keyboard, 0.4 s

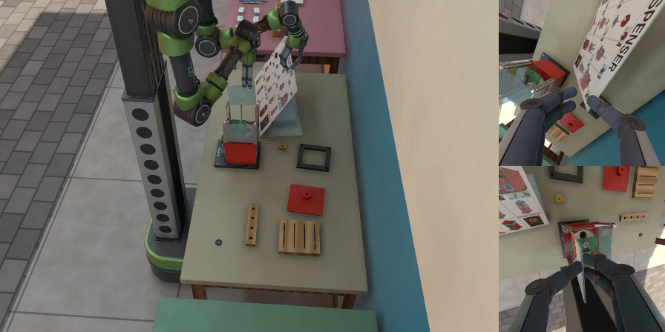R -9 1194 1533, -4 96 -28, -5 -28 -96, 0, tips 0 -6 143, 12 7 146, -12 7 146. L 165 1200 1661, -21 96 -16, 88 26 40, 14, tips 0 16 145, 12 -15 146, -12 -15 146. Base. Camera 1538, 0 74 68, 100 0 0

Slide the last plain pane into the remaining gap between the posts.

R> a1 r7 index 0 -1 -1 middle 0 0 -1 L> x1
